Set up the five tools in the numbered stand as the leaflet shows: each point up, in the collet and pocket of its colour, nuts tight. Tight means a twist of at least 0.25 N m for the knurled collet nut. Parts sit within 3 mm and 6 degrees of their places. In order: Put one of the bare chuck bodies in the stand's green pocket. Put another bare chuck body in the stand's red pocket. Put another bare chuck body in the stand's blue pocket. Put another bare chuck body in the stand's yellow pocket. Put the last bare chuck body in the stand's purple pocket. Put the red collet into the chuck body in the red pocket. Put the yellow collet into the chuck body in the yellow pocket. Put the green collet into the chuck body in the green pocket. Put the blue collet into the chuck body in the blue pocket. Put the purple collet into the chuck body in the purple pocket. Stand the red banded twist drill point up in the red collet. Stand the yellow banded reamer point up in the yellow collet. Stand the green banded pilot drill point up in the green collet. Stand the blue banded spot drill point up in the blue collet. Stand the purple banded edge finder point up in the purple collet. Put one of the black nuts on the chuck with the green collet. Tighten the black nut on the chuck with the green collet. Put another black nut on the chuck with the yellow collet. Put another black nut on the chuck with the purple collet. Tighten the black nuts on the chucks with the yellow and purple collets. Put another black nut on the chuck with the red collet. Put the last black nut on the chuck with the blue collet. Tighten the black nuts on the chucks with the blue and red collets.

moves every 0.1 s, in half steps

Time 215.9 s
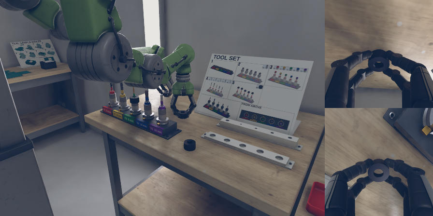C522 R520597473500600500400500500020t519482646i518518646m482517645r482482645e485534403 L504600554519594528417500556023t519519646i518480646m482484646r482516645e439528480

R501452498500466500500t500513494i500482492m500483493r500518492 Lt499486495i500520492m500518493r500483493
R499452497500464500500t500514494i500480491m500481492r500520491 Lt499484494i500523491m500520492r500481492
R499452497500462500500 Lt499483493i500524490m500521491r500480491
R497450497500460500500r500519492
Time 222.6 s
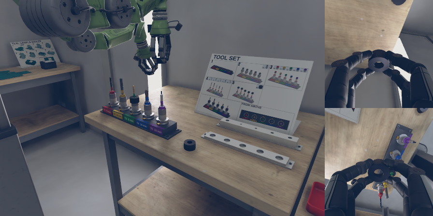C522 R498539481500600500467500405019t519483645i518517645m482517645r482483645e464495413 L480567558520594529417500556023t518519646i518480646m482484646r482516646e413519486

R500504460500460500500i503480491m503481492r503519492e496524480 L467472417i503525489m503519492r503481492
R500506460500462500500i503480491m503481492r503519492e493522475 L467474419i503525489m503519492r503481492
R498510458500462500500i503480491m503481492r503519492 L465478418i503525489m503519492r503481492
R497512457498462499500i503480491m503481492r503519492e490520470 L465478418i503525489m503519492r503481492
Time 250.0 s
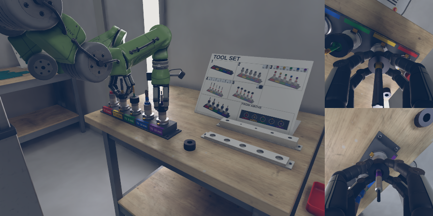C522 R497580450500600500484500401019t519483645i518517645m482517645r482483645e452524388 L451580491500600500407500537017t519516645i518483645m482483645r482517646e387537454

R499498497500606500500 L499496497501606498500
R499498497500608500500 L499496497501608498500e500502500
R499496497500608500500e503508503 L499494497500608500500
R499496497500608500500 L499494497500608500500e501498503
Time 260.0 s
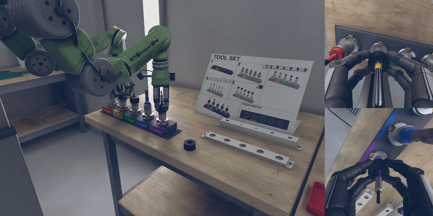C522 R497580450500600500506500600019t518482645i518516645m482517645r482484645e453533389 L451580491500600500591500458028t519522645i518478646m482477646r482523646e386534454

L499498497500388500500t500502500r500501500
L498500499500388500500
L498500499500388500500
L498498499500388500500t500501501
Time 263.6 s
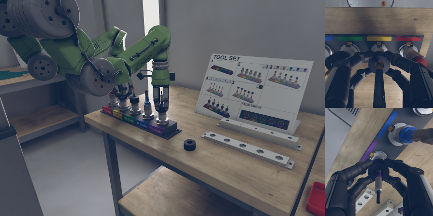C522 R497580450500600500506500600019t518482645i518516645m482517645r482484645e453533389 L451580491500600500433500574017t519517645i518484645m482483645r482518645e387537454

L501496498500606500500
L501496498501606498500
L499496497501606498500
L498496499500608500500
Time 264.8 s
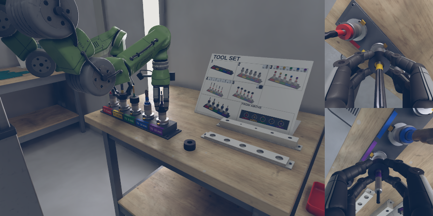C522 R497580450500600500506500600019t518482645i518516645m482517645r482484645e453533389 L451580491500600500600500496017t519516645i518484645m482483645r482518645e386534454

L499496497500582500500
L499496497501542498500
hold
hold
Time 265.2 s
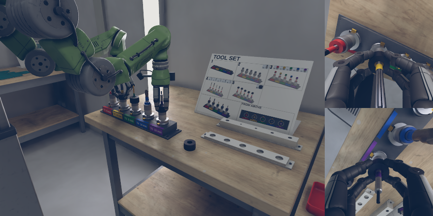C522 R497580450500600500506500600019t518482645i518516645m482517645r482484645e453533389 L451580491500600500595500469017t519516645i518483645m482483645r482518645e385533454

L499496497500546500500
L499496497500592500500
L499494497500612500500
L501494498500606500500
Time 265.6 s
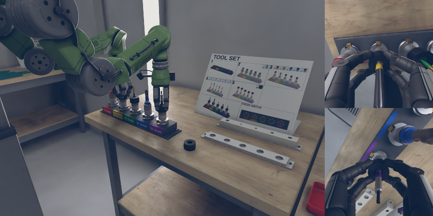C522 R497580450500600500506500600019t518482645i518516645m482517645r482484645e453533389 L451580491499600500560500420017t521515645i518482645m482486645r482517645e385532453

L501494498501570498500t498489495i501523489m501519491r501477489
L503494499501530498500t497488495i500523490r500479490
hold
L503494497
Rt500512495i500485494m500484493r500515494 Lt496489495r500480491
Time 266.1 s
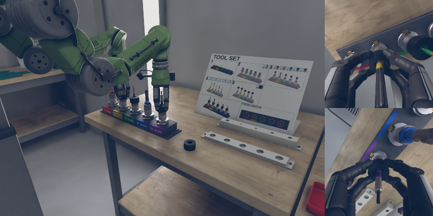C522 R497580450500600500506500600019t518482645i518516645m482517645r482484645e453533389 L451580491499600500544500410017t523514645i518481645m482487645r482515645e385531453

R499496497t500504498i500495498m500494498r500505498 Lt496493497i500517494m500510495r500487495
R499494497t500499500i500501500m500501500r500499500 L503492497t496503500i500504499m500497500r500500499
Rt500499500m500501500 Lt497510502i500494501m500488502r500509502
Rt500498500i500502500m500501500r500498500 L503492499t496512502i500493501m500487502r500510502
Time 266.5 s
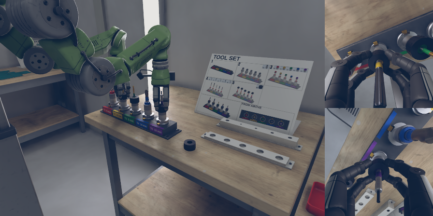C522 R497580450500600500508500600023t518480646i518518646m482520646r482482646e453533389 L451580491500600500543500410027t521521646i518477646m482481646r482520646e385531453

R499496497t500498500i500502500m500501500r500498500 Lt497510502i500494501m500487502r500510502
Rt500497500i500503500m500502500r500497500 Lt498504500i500497500r500504500
Rt500499500r500497500 Lt499500500i500499500m500498500r500501500
Ri500502499m500501499 Li500501500m500501500
L498502499m500502500
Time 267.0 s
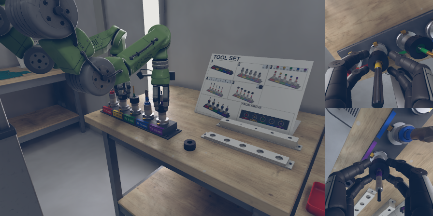C522 R497580450500600500510500600029t518477646i518522646m482522646r482478646e453533389 L451579491500600500542500409036t518526647i518474647m482473647r482526647e385531454

R500500500r500500499 L498502499
Rr500501500
Rm500501500r500499500
Rt500499501i500502501m500502501r500498501
Rt500498501m500503501r500497501
R498490499500496500500t500498501i500503501 L498492499500496500500
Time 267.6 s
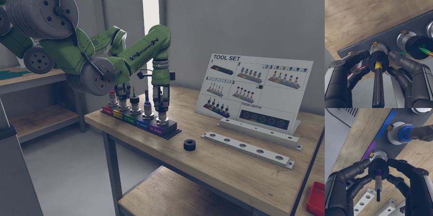C522 R498580450500600500510500600031t518477646i518523646m482524646r482477646e453533389 L451580491500600500542500409035t518526647i518475647m482474647r482526647e385531453

R498476499500490500500t500498500r500498500 L498478499500488500500
R498458499500484500500 L498462499500478500500
R498444499500476500500t500499500r500499500 L498450499500468500500
R498434499500472500500 L498444499500464500500
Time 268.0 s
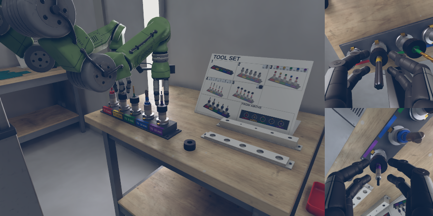C522 R498572451500600500498500600035t518475646i518525646m482525646r482475646e454530390 L451573491500600500555500416035t518526647i518475647m482474647r482526647e386529454

R499432497500472500500e504482508 L499442497500464500500e509468505
R501438496500472500500t500496500i500504500m500504500r500496500 L501442498500464500500
R504454495500476500500 L498442499499464502500
R507472485497478501500t500497500 L499450504499464502500t500503500i500496500m500497500r500503500
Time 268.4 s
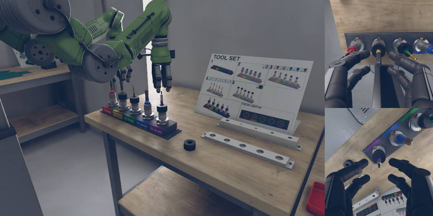C522 R498559450500600501478499598040t518472646i518528646m482527646r482472646e455525392 L451560491500600500575500434035t518526647i518475647m482474647r482526647e388523455

R513484479498478499500 L501458511500462500500
R516492474500478500500 L500474519500462500500
R520500470500478500500 L502488528500462500500
R521506467498478499500 L502502534500462500500
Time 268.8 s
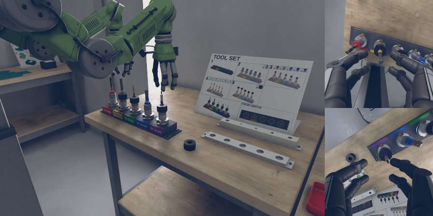C522 R501558445500600500463500593042t518471646i518529646m482529646r482471646e455522390 L452554495500600500590500457042t518529647i518471647m482472647r482529647e390520457

R521510467500478500500 L502510540500462500500
R524514463500478500500 L503516545500462500500
R524516461500480500500 L504520547500462500500
R524518461499480497500 L504524547502462501500
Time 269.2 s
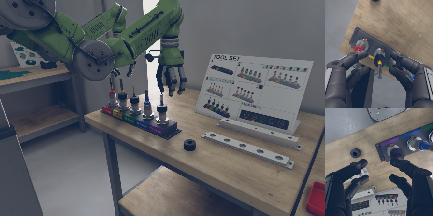C522 R507560437499600500448499586042t518471646i518529646m482529646r482471646e454523387 L453558505500600499599500484042t518529647i518471647m482471647r482529647e395522462

R524520461499478497500 L504526549502462501500
R524522463500478500500 L503528551503462499500
R521524465500478500500 L503528551503462499500
R521524467498478499500 L503528551501462498500
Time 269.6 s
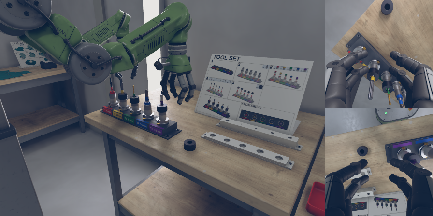C522 R512565430499600500435499576042t518471646i518529646m482529646r482471646e453524385 L454564516500600500599500513042t518529647i518471647m482471647r482529647e399526468

R520524469499478497500 L503528551500462500500
R518526470501478498500 L503528551502464501500
R516528474500478500500 L503526551503464499500
R516530476500480500500 L504528549503462499500
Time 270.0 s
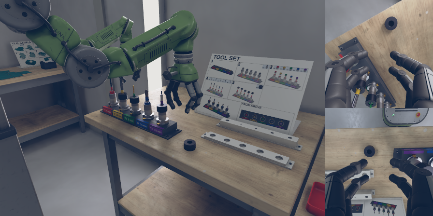C522 R516571424499600500423499564042t518471646i518529646m482529646r482471646e452526384 L455571527500600499592501539042t518529647i518471647m482471647r482529647e402527475

R513532477501480498500 L504528549503462499500
R511534478501478498500 L504530547503462499500
R510534480499478497500 L503530545501462498500
R510536482498478499500 L502532540501462498500
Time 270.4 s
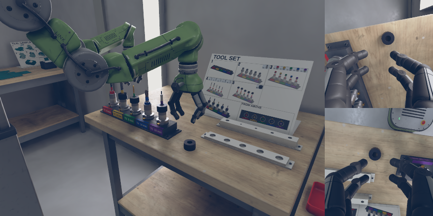C522 R519579419500600500414500552042t518471646i518529646m482529646r482471646e452528384 L456577537500600499577501563042t518529647i518471647m482471647r482529647e405525481

R507540485500478500500 L503534539503462499500
R505540489500480500500 L502538534502462501500
R502536492501482498500 L501540530502462501500
R502532494501484498500 L500538521503466499500
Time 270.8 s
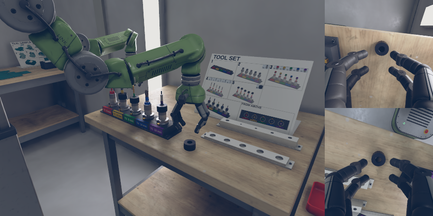C522 R521587417499600500408500538042t518471646i518529646m482529646r482471646e452530383 L457586545499600499556501583042t518529647i518471647m482471647r482529647e407522486

R499524497501488498500 L499532510503474499500
R499514497 L499522504501484498500
R499504497500498500500
L497502497
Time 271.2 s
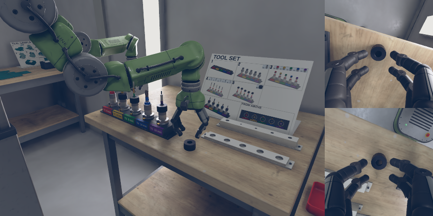C522 R521591417500600500406500533042t518471646i518529646m482529646r482471646e452530383 L457590547500600499545501589042t518529647i518471647m482471647r482529647e408521488

R498498499
hold
hold
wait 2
L499496497
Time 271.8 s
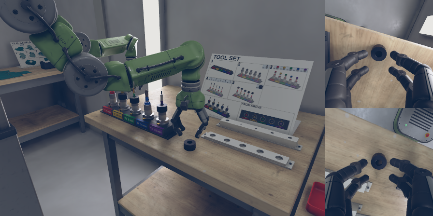C522 R521591417500600500406500533042t518471646i518529646m482529646r482471646e452530383 L457591547500600500545500589042t518529647i518471647m482471647r482529647e408521488

hold
hold
hold
R498514499 L498514499
R498530499 L496530499
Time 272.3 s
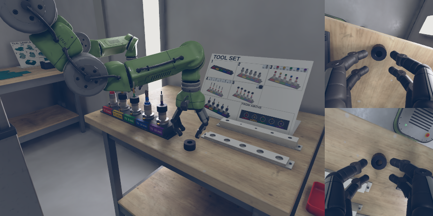C522 R521592417500600500406500533042t518471646i518529646m482529646r482471646e452531383 L457591547500600500545500589042t518529647i518471647m482471647r482529647e408521488

R500540500 L496540499500498500500
R498540499 L498540499
R498536499 L498536499
R499530497t500502500i500498500m500498500r500502500 L499530497t500497500i500503500m500503500r500497500
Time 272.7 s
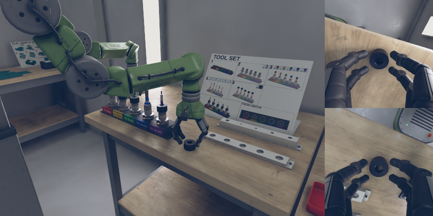C522 R521600417499600500406499533042t518471646i518529646m482529646r482471646e452532383 L457600547500600499545501589042t518529647i518471647m482471647r482529647e409520489

R499520497t500508500i500492500m500492500r500508500 L498518499t500492500i500509500m500509500r500491500
Rt500512500i500489500m500489500r500512500 L499508497t500488500i500513500m500513500r500488500
R498502499t500512500i500489500m500489500r500512500 Lt500488500i500513500m500513500r500488500
Rt500502500i500498500m500498500r500502500 Lt500497499i500505498m500505498r500495498
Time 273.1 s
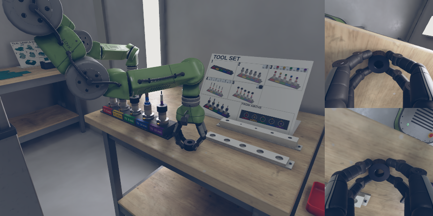C522 R521603417500600500406500533023t518481647i518520647m482520647r482481647e452533383 L457603547500600500545500589024t518520647i518480648m482481648r482519647e409520489

Rt500504498i500493497m500492497r500507497 Lt500492496i500513494m500512494r500489495
Rt500511495i500484493m500483493r500516493 Lt500488494i500517492m500517492r500484493
Rt500517493i500477490m500476490r500523490 L498498499m500515494r500485494
Rm500478491 Li500515494m500513495r500486495
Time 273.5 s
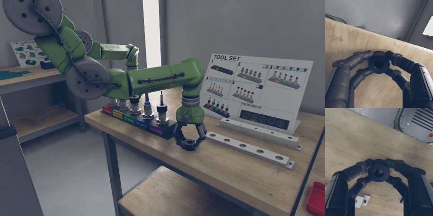C522 R521604417500600500406500533019t519483646i518518645m482517645r482483645e452533383 L457603547500600500545500589022t519519646i518481646m482483645r482518646e409520489

hold
Ri500480492
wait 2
R498492499 L498492499
R498486499 L499488497
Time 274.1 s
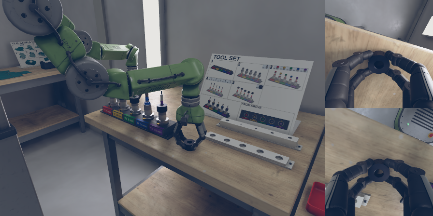C522 R521603417500600500406500533018t519483646i518517645m482517645r482483645e452533383 L457603547500600500545500589022t519519646i518481646m482483645r482517646e409520489

R499482497 L499482497
R501476498501498498500 L499476497500498500500
R498460499500486500500 L499464497500486500500
R498442499500472500500 L497456497500472500500t500487495i500518493m500515494r500484494
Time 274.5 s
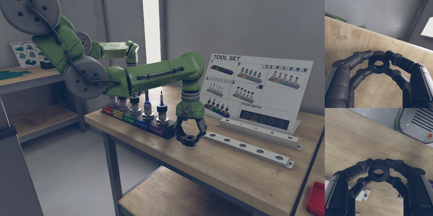C522 R521598417500600500404500529018t519483646i518517645m482517645r482483645e451532383 L457598546500600500541500591022t519519646i518481646m482483645r482517646e408521488

R497432501500462500500 L495450494500464500500t500486494i500520491m500518493r500482492
R497432503500460500500 L494450492500462500500t499484493i500523490m500520492r500480491
R496432505500460500500 L493452489500460500500
R496434507499460502500 L491454487499460502500
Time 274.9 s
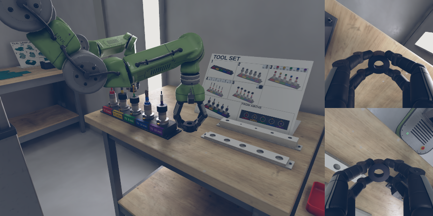C522 R521584418501600500400501501018t519483646i518517645m482517645r482483645e451528383 L456588545500600500514499599021t519518646i518481646m482484645r482517645e406523485

R495436511499460502500 L492454485499462502500
R496440513500462500500 L491456481498462499500
R493442515500462500500 L488458477498460499500
R493446517499460502500 L486460477499460502500
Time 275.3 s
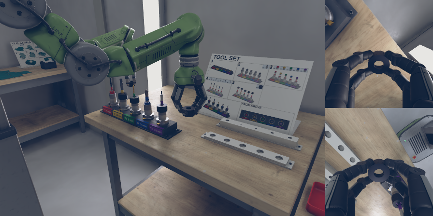C522 R520571421500600500404500473018t519483646i518517645m482517645r482483645e453523384 L454579541501600500486500599021t519518646i518481646m482484645r482517645e404525483

R491450522499460502500 L487460475499462502500
R489454528500460500500 L485462472498462499500
R487460536500460500500 L484464470498460499500
R485468541500462500500 L482466469499460502500
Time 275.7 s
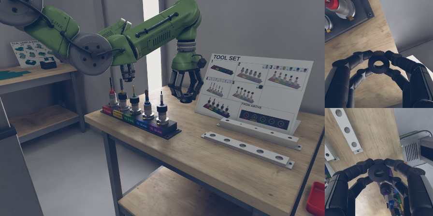C522 R518561427500600500416500446018t519483646i518517645m482517645r482483645e455518386 L452571536501600500458500591021t519518646i518481646m482484645r482517645e402526479

R480476550500462500500 L483468467499462502500
R476484557500462500500 L482470465497462501500
R471490560502460501500 L480470462498460499500
R468492557502460501500 L481470461500460500500
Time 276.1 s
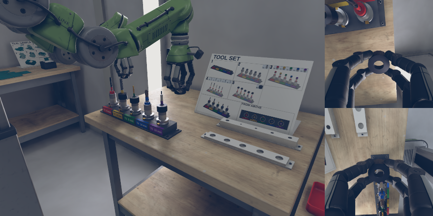C522 R513558439500600499435500424018t519483646i518517645m482517645r482483645e457515390 L448564529501600500433500575021t519518646i518481646m482484645r482517645e399528474

R461492553502462501500 L479472458499462502500
R456492549502462501500 L478474457497462501500
R450492545502460501500 L476474457497462501500
R447492544500460500500 L476474455499460502500i501523490m501519492r501481492
